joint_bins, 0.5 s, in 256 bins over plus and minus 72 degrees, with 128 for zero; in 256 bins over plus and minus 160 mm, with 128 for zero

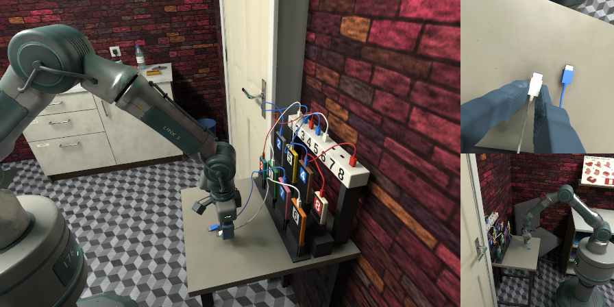R joints 9 47 91 7 42 -13, 629 -74 778, 1 8 -100, 3 100 8, 14. Torso joints 104. Base. Camera 559 -602 1360, 15 84 -52, 97 -22 -6

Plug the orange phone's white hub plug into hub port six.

125 126 122 118 135 52 1 128 128 128 128
